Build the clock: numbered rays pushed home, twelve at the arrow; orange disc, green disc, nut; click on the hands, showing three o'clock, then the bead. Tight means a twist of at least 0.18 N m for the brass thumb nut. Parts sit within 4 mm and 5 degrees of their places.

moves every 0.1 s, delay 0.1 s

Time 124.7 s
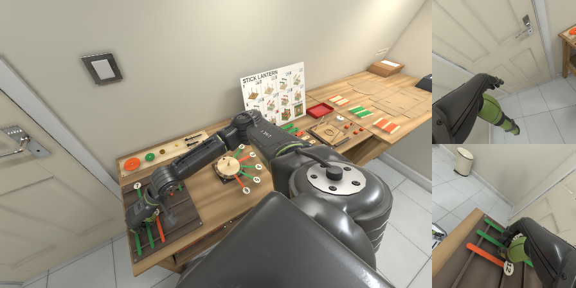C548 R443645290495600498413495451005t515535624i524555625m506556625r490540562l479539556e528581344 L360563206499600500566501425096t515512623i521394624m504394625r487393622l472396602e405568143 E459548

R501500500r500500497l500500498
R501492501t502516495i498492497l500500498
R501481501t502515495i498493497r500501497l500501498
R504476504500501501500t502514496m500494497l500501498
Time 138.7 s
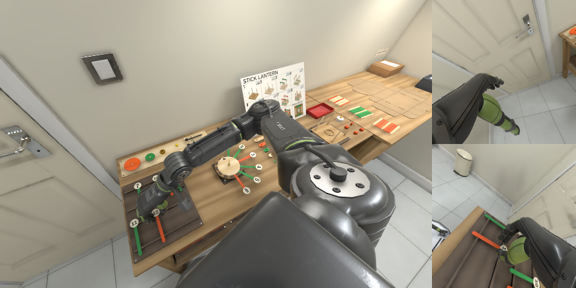C548 R451638294495600498413494451019t515530624i524564626m507563626r490541566l478539560e539575347 L361563206500600500566500425096t515512623i521394624m504394625r487393622l472396602e406568143 E459548

hold
hold
hold
hold
hold
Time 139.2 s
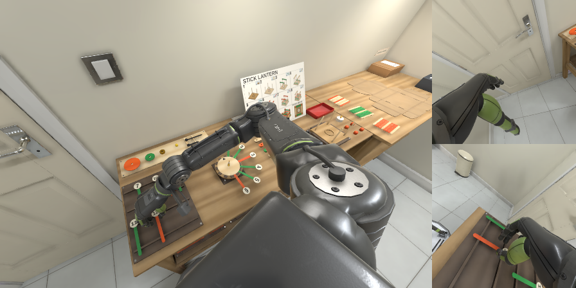C548 R451638294494600498413494451019t515530624i524564626m507563626r490541566l478539560e538576347 L360563206499600500566501425096t515512623i521394624m504394625r487393622l472396602e405568143 E459548

hold
R501499500
hold
R501500500
R501501500
R501505500
R501510500e497502499
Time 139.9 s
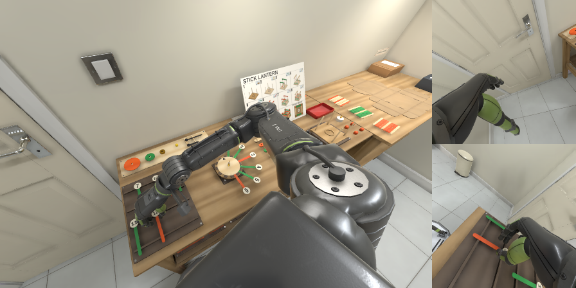C548 R451639294494600498413494451019t515530624i524564626m507563626r490541566l478539560e538577346 L360563206499600500566501425096t515512623i521394624m504394625r487393622l472396602e405568143 E459548

R501513500
R500513500
R501511500
R501506500
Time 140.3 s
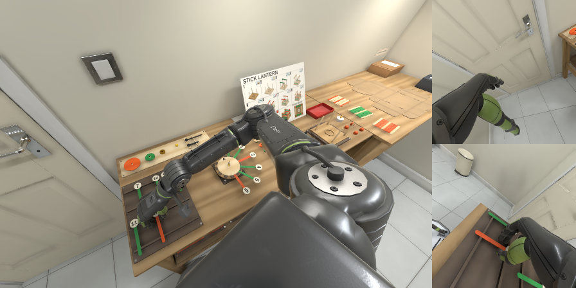C548 R451645294495600497413494451019t515530624i524564626m507563626r490541566l478539560e537579346 L360563206500600500566501425096t515512623i521394624m504394625r487393622l472396602e406568143 E459548

R502504500
Rt499504501i500494500m500494500
Rt500504501
Rt500504500i500493499m500494499
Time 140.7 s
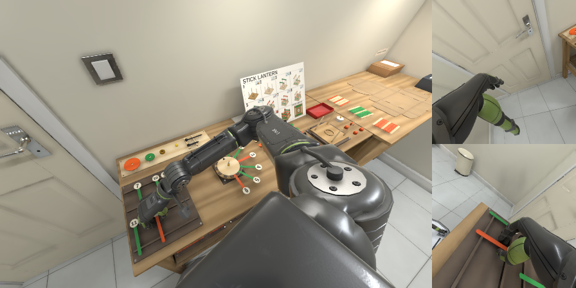C548 R450645294494600498413494451015t515531625i524561626m507561626r490541566l478539560e537579346 L360563206499600500566501425096t515512623i521394624m504394625r487393622l472396602e405568143 E459548

Rt500505499i499498499m500499499
Rt501513496i499494498m499495498r500500499l501500499
Rt503526490i497489496m499489495r500500497l501500497
Rt505538481i496482492m498483491
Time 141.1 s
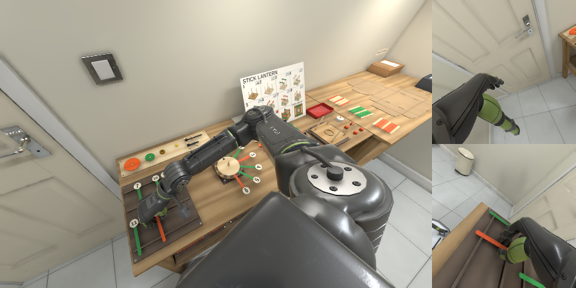C548 R450645294495600498413494451007t515534624i524556625m506556624r490541565l479539559e537579346 L360563206499600500566501425096t515512623i521394624m504394625r487393622l472396602e405568143 E459548

Rt506542476i496479490m498481489r500500497l501500497
R501503500t506540478r500500497l501500498
Rt505538479i499481491m495483490l501500498
Rt505534483i499483492m497485492r500500497l500500498
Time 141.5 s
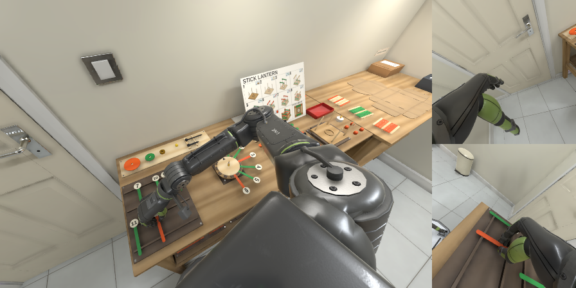C548 R450645294495600498413494451004t515536624i521555625m508555624r490540561l479539556e537579346 L360563206499600500566501425096t515512623i521394624m504394625r487393622l472396602e405568143 E459548

Rt504529487i499486494m497487494l500500498
Rt503525490i499488495m499489495r500501497l500500498
Rt502523491i497490496m503490495l500501498
Rt501520492m501491495r500501498l500501498
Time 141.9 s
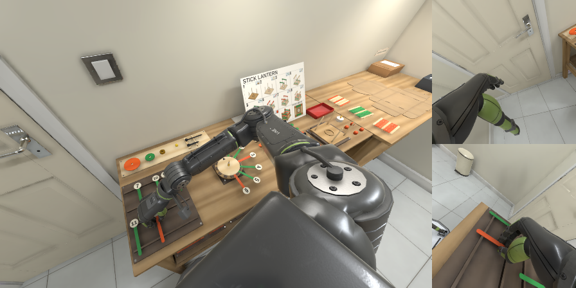C548 R450645294494600498413494451005t515536624i523555625m504555625r490541558l479540553e537579346 L360563206499600500566501425096t515512623i521394624m504394625r487393622l472396602e405568143 E459548

Rt501518494i499491496m501493496
R502500500t501517494r499501499l500501499
R502496501t501519493i498490496m500491496
R501487501500500500500t501521492m499490495r499501499l500501499
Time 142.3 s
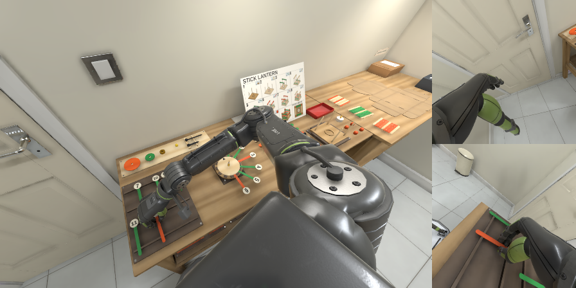C548 R451645294495600498413494451005t515536624i524555625m506556625r490542557l478541552e537579346 L360563206499600500566501425096t515512623i521394624m504394625r487393622l472396602e405568143 E459548

R502478502t502524490i497489495m499489494r500501499
R505476506t502525490i498487495m500488494
R509481512500499500500t502525489i498487494
R515488524500498501500t502526488i497487494
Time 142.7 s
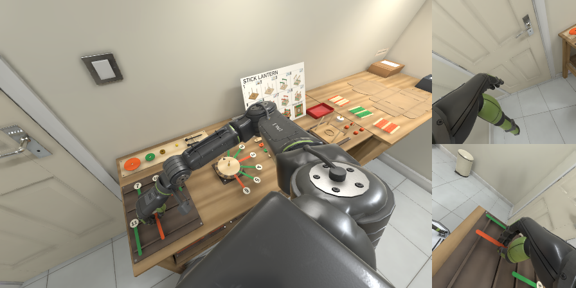C548 R452637296495600498413494451005t515536624i524555625m507556624r490543556l478542551e540573348 L360563206500600500566501425096t515512623i521394624m504394625r487393622l472396602e406568143 E459548

R521495536501497501500t502525490i497488495
R528498548501497501500t502523491i497489496
R532499554501496501500
R533500557501496501500t502521492i498490496m498490495
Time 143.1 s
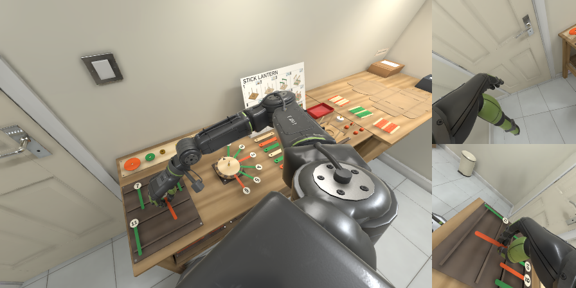C548 R461635313494600499415494447005t514536624i523554625m508556625r490543556l478542551e556566348 L360563206500600500566501425096t515512623i521394624m504394625r487393622l472396602e405568143 E459548

R534500558502496501500t502519493i499491496m498491495
R534500557502495501500t502517494i499492497m498492496
R534500558502495501500t502516495i498493497
R534499558501495501500e514498495
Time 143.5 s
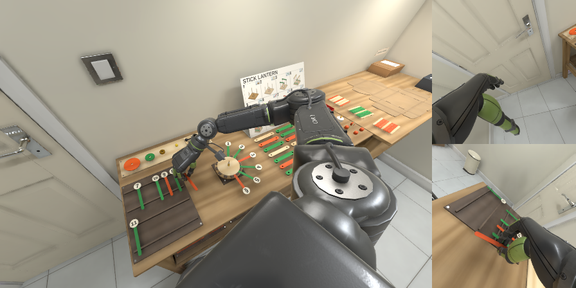C548 R475635339492600500419493442005t514535624i524554625m507556625r490543556l478542551e568565345 L360563206499600500566501425096t515512623i521394624m504394625r487393622l472396602e405568143 E459548

R534499558501495501500t502517494e507496498
R532500554502496501500t502518494i498492497
R530500550502496501500
R524501540502497500500t502519493i498491496m499491495
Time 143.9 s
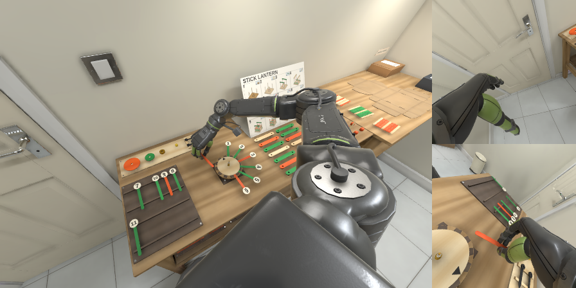C548 R489635364490599501423493437005t515535624i523555625m506556625r490543556l478542551e570564344 L360563206499600500566501425096t515512623i521394624m504394625r487393622l472396602e405568143 E459548

R518504530502498500500
R510504517501498500500t502518493
R505503508t503520492i499490496
Rt503523491i498489495m500490495
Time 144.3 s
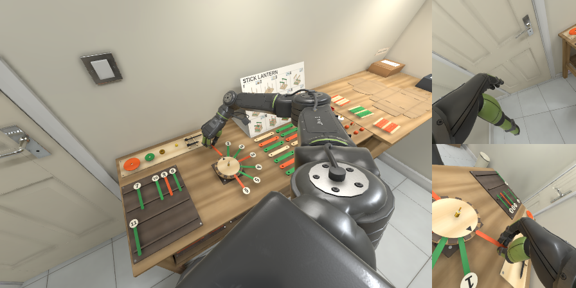C548 R495636375489599502425493434005t515535624i523555625m506555624r490543556l478542551e567566344 L360563206499600500566501425096t515512623i521394624m504394625r487393622l472396602e405568142 E459548

R501500500t503524490i498488495m500489495
Rt503525490
Rt503524490m499489494
Ri497489495
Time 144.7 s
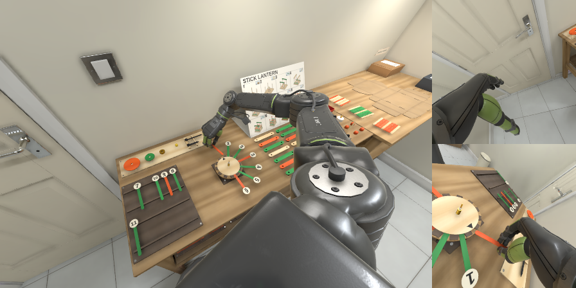C548 R496637376489599502425493434005t515536624i524554625m507556625r490543556l478542551e567566345 L360563206499600500566501425096t515512623i521394624m504394625r487393622l472396602e405568143 E459548

Rt502522492i497490496m498489495
Rt502521492m499490495
Rt502520492
Rt502519493m500491496
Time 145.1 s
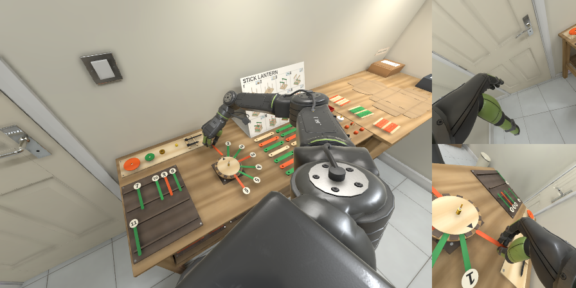C548 R496637376489599502425493434005t515536624i523555625m506555624r490543556l478542551e567566345 L360563206499600500566501425096t515512623i521394624m504394625r487393622l472396602e405568143 E459548

R501500499i499490496
R501502499500501500500t502518493i499491496
R500505499500503500500m498491495
R500507499500504500500t502517494i498492497
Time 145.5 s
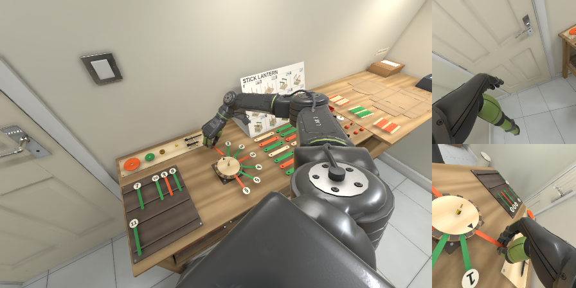C548 R496638376489599502424493435005t515535624i524554625m507556625r490543556l478542551e567567344 L360563206499600500566501425096t515512623i521394624m504394625r487393622l472396602e405568143 E459548

R501506499500503500500
R501504500t502522492i497490496m500490495
R501502498500501500500t502523491i497488495
R502500496t502524491i497487495m499489495
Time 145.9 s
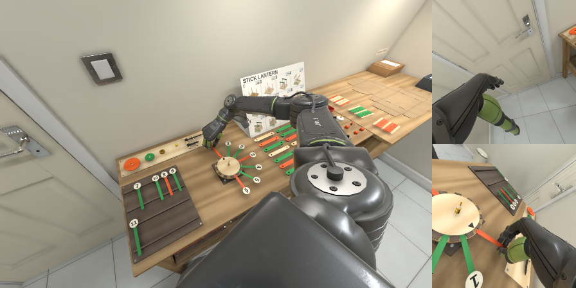C548 R495641376489599502422493438005t515535624i523555625m506555624r490543556l478542551e567568344 L360563206499600500566501425096t515512623i521394624m504394625r487393622l472396602e405568143 E459548

R504499494t502523491
R505499493499500500500
R505499494t502521492i499489495m500490495
R503500496t503520493i499490496
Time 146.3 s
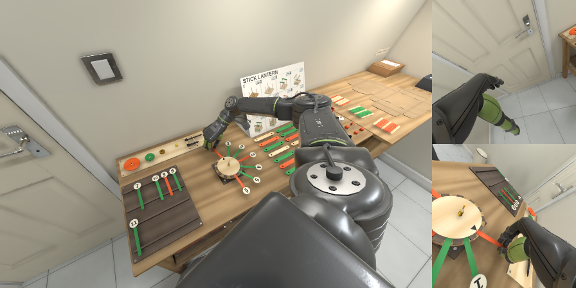C548 R497641373490599502422493438005t514535624i523554625m505555625r490543556l478542551e570567343 L360563206499600500566501425096t515512623i521394624m504394625r487393622l472396602e405568143 E459548

R502500497t503518493i499491496m501491495
Rt504517494i498492497m500492496
Rt504516495m500492496
Ri498493497
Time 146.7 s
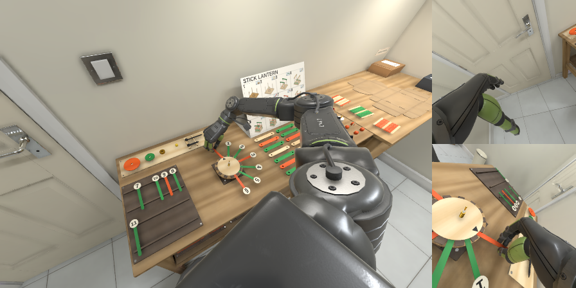C548 R497641373490599502422493438005t513535624i524554625m506555625r490543556l478542551e570567343 L360563206499600500566501425096t515512623i521394624m504394625r487393622l472396602e405568142 E459548

hold
Rt504516495m500493497
Rt503512496i499495498m500495497
Rt501504499i500498499m500498499
Rt500499500i500501500m500501500
Rt500497500i500503500m500503500
Rt500495500i500505500m500505500
Rt501491499i500511500m500510500r500500503l500499504
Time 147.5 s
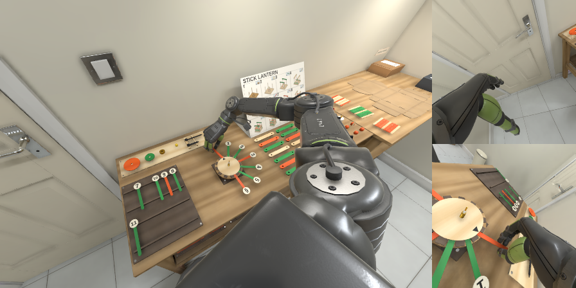C548 R497641373490599501422493438010t513532625i524556625m506557625r490543556l478542551e570567343 L360563206499600500566501425096t515512623i521394624m504394625r487393622l472396602e405568143 E459548

Rt502495500r500499504l500499503
Rr500498507l501498506
Rr500499504l500499503
Rr500500504l500500503
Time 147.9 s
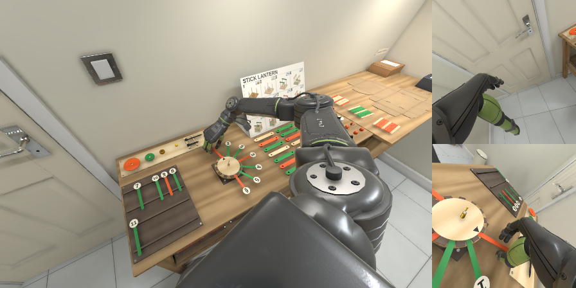C548 R497641373490599501422493438026t515526624i524566625m506567625r490541561l478540556e570567343 L360563206499600500566501425096t515512623i521394624m504394625r487393622l472396602e405568143 E459548

Rr500500502l500500502
Rr500500502
R501499500500499500500r500500502
Rr500500502l501500501
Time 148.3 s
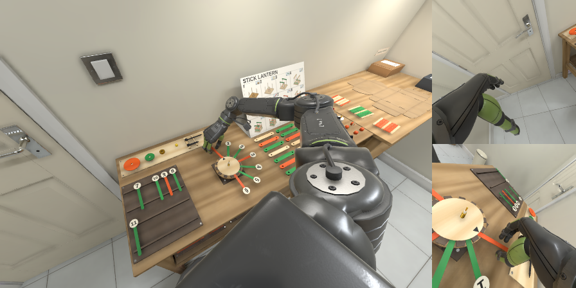C548 R497641373490599501422493438026t515526624i524567625m506567625r490541565l478540558e570567343 L360563206499600500566501425096t515512623i521394624m504394625r487393622l472396602e405568143 E459548

R500498500500499500500r500499501
R500495500r500499501
R501492501e500495501
R500490503e498495502
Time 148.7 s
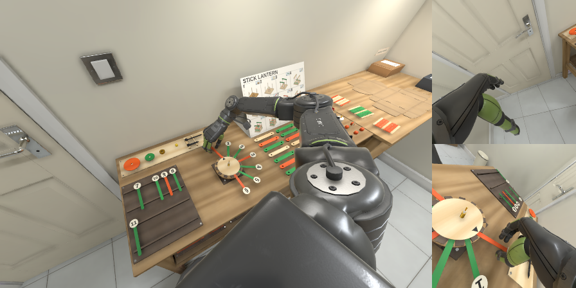C548 R497639373490599501423493437026t515526624i524567625m506567625r490540566l479540559e570566344 L360563206499600500566501425096t515512623i521394624m504394625r487393622l472396602e405568143 E459548

R497491508499500499500e491498504
R491495518498502498500e478502508
R486498527498503498500t500504500i500497501m500497501
R484499529498503498500t501511497i499497499m500496499r500500499
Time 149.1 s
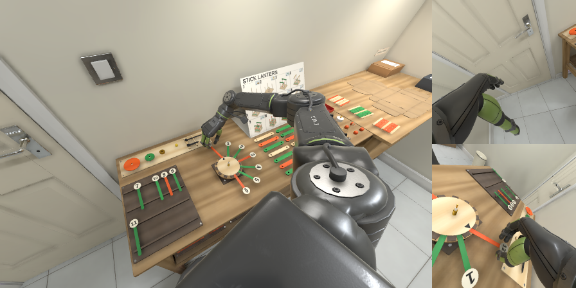C548 R492637382492600498421493439023t515528624i524566625m506566625r490540566l479540559e561567346 L360563206499600500566501425096t515512623i521394624m504394625r487393622l472396602e405568143 E459548

R486500526498502498500t500503500i500497500m500497500r500501500
R491505517499502498500t501513496i499494498m499494497r500500499
R497509507t500497501i501500501m500500501r500500501
R501509502t501509497i499496499m500495498r500500499l500500499
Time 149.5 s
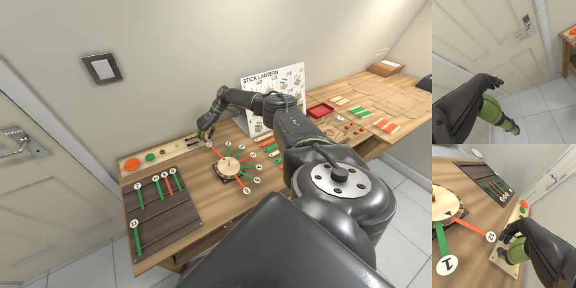C548 R489640388494600496419493441009t516537622i523561624m506561624r490540566l479540559e548570348 L360563206500600500566500425096t515512623i521394624m504394625r487393622l472396602e406568142 E459548

R501507500t499493502i500503501m500503502r500500501l500499501
Ri500502501m500502501
Rl500500501
Rt500497501
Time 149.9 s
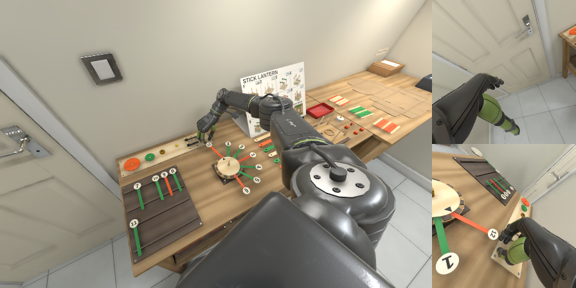C548 R489642388494600497419494441018t515531624i523564626m506563625r490540567l479539560e546572348 L360563206499600500566501425096t515512623i521394624m504394625r487393622l472396602e405568142 E459548

Rr500500499
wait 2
R502498499
R503497497500501500500
R503497497
R504498497
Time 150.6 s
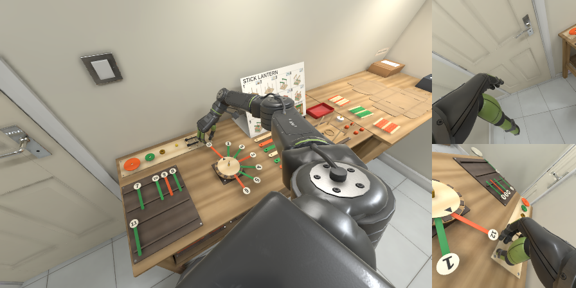C548 R490641388494600497419494442019t515530624i523564626m506563625r490540566l478539560e549571347 L360563206499600500566501425096t515512623i521394624m504394625r487393622l472396602e405568142 E459548

R504499496
R504499496
R503500497
R503500498500501500500i501499499
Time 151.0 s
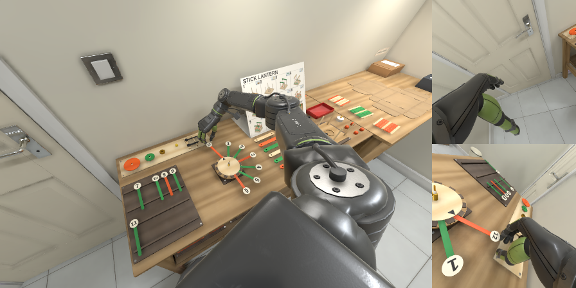C548 R491641386494600497419494442019t515530624i523564626m506563625r490540566l478539560e551571347 L360563206499600500566500425096t515512623i521394624m504394625r487393622l472396602e405568142 E459548

R506500500500502500500
R509501502499503500500
R511502503499504500500
R512502503500505500500
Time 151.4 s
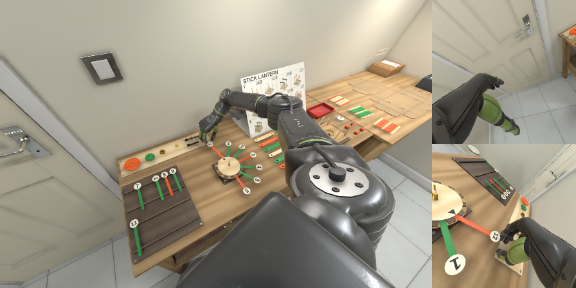C548 R492641388494600497416493446018t515530624i523563625m506563625r490540566l478539560e553571347 L361563206499600500566501425096t515512623i521394624m504394625r487393622l472396602e406568142 E459548

R511502503500504500500
R508501501500502500500i501500501
R505500499500501500500
hold
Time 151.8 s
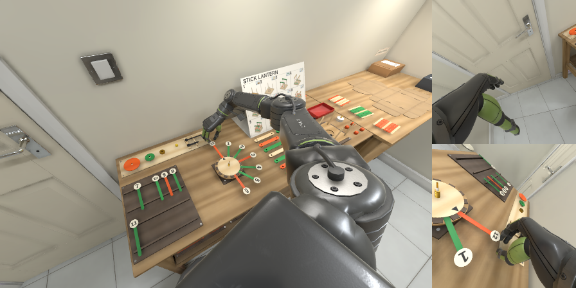C548 R495642389493600498413493450018t515530624i524563625m506563625r490540566l478539560e555571346 L361563206499600500566501425096t515512623i521394624m504394625r487393622l472396602e405568142 E459548

R503500496i501501500
R504500494
R505500492
R505499492
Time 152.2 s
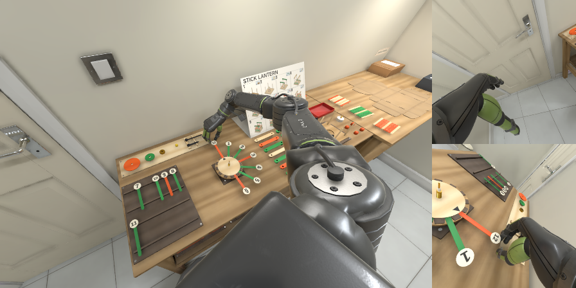C548 R497642388494600497413493450018t515530624i524563626m506563625r490540566l478539560e558571346 L360563206499600500566501425096t515512623i521394624m504394625r487393622l472396602e405568142 E459548

R505499492e509495499
R504499493
R504499494i499500500
R503499495
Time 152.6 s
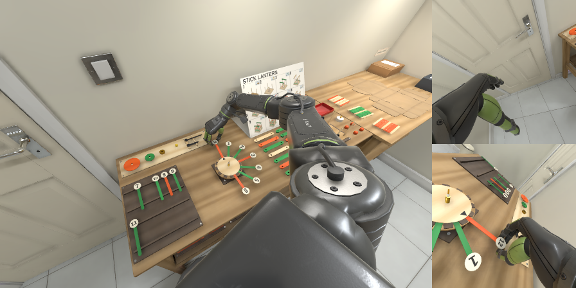C548 R498642385494600498413493450019t515530624i525564626m506563625r490540566l478539560e562569346 L360563206499600500566500425096t515512623i521394624m504394625r487393622l472396602e405568143 E459548

R502499497
hold
R501499499
hold
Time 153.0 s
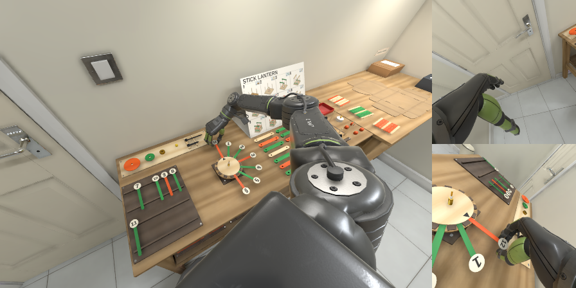C548 R499642384494600497413493450019t515530624i524564626m506563625r490540566l478539560e562569345 L360563206499600500566501425096t515512623i521394624m504394625r487393622l472396602e405568142 E459548

hold
Rt500488500i500511500m500512500
R501500499
R501501499
R500502499
R500502500i500501500
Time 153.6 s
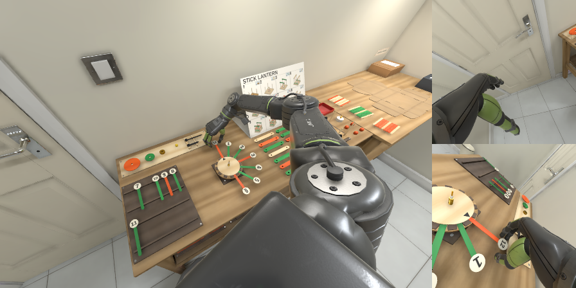C548 R499643384494600497413493450041t515519625i524574626m506575625r490540566l478539560e562570345 L360563206499600500566501425096t515512623i521394624m504394625r487393622l472396602e405568143 E459548

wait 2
R501499499
hold
R501499500
R500499502
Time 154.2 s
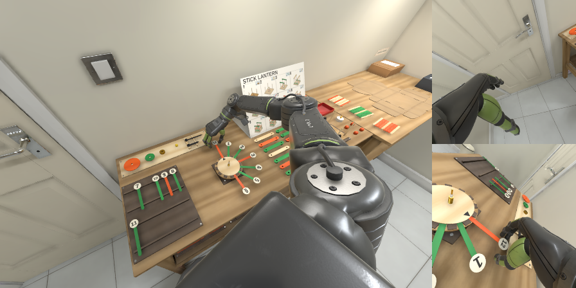C548 R499644384494600497413493450042t515518624i524575626m506575625r490540566l478539560e562570345 L360563206499600500566501425096t515512623i521394624m504394625r487393622l472396602e405568143 E459548

R499499504
R496498510
R494498515
R493498517
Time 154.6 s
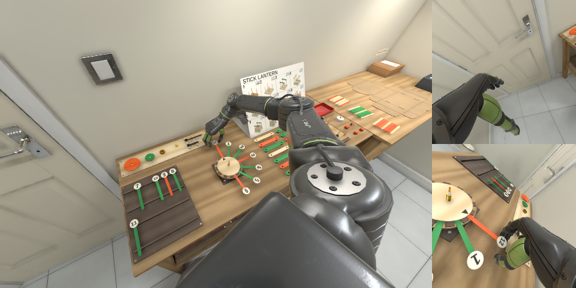C548 R497644388493600497413493450042t515518624i524575626m506575625r490540566l478539560e556571346 L360563206499600500566501425096t515512623i521394624m504394625r487393622l472396602e405568143 E459548

R494498515t500507500i500493500m500494500
R497498509t500505500i500497500m500498500
R500498504500501499500t501519496i499490498m500491498r500500498l500500498
R504499501500502500500t500505500i500494500m500495500r500500501l501500500
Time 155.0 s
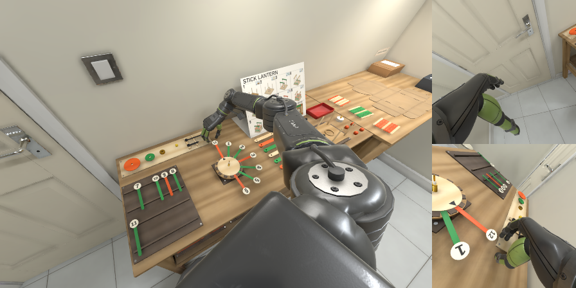C548 R495643393494600497413493451030t515526624i523570625m506571625r490540565l478539559e549572347 L360563206499600500566500425096t515512623i521394624m504394625r487393622l472396602e406568142 E459548

R507499500500502500500t500502500r500500501
R509499500500503500500t500498502i501497501m500497501l500500501
R508498500500503500500t501505499i500496499m500497499r500500499
R506498500500503500500t502524492i498487496m500488496r500500497l500500498
